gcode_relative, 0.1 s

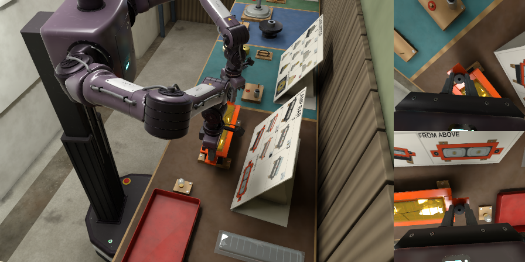R 422 -147 111, 0 0 -100, -21 -98 0, 23. L 489 170 111, 0 0 -100, 55 -84 0, 23. Base. Camera 415 -850 950, -5 69 -72, 100 7 0

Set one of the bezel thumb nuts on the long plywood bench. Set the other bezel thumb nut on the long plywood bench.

T1 G91 G1 X0.2 Y-0.8 Z0.1 A0.0 B0.0 C13.0 S18.8
T2 G91 G1 X0.0 Y0.0 Z0.0 A0.0 B0.0 C12.8 S17.6
